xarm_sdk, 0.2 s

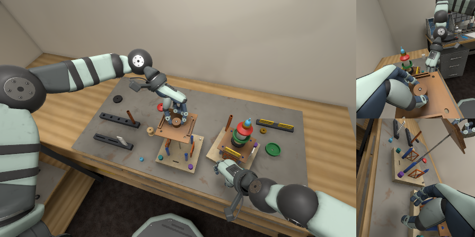R 390 -144 93, 0 0 -100, 71 71 0, 32, tips 13 17 105, 20 62 105, 5 62 105, -8 34 55. L 470 37 244, -56 -17 -81, -31 95 2, 13, tips 12 -22 105, 13 -57 105, 5 -38 53, -8 -36 47. Base. Camera 219 -87 675, 50 23 -83, 32 -94 -7
right.set_servo_cartesian([390.0, -143.9, 92.6, -180.0, 0.0, 134.9])
right.set_gripper_position(337)
right.move_thumb(12.9, 17.1, 104.8)
right.move_index(20.1, 61.7, 105.1)
right.move_middle(5.2, 61.6, 105.0)
right.move_ring(-8.3, 33.6, 55.3)
left.set_servo_cartesian([469.9, 36.5, 243.8, 178.9, -35.8, -161.2])
left.set_gripper_position(138)
left.move_thumb(12.2, -21.5, 104.6)
left.move_index(13.2, -56.5, 105.4)
left.move_middle(5.4, -37.9, 52.9)
left.move_ring(-8.3, -36.3, 46.6)
base.move(0.0, 0.0, 0.0)

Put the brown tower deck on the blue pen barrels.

right.set_servo_cartesian([390.0, -143.7, 92.6, -180.0, 0.0, 134.9])
right.set_gripper_position(338)
right.move_thumb(13.0, 17.1, 104.8)
right.move_index(20.1, 61.1, 105.0)
right.move_middle(5.2, 61.7, 105.0)
right.move_ring(-8.3, 33.6, 55.4)
left.set_servo_cartesian([470.2, 37.5, 234.7, 178.9, -35.7, -161.2])
left.set_gripper_position(0)
left.move_thumb(13.6, -33.3, 101.7)
left.move_index(14.1, -44.9, 102.3)
left.move_middle(5.4, -37.9, 52.8)
left.move_ring(-8.3, -36.3, 46.5)
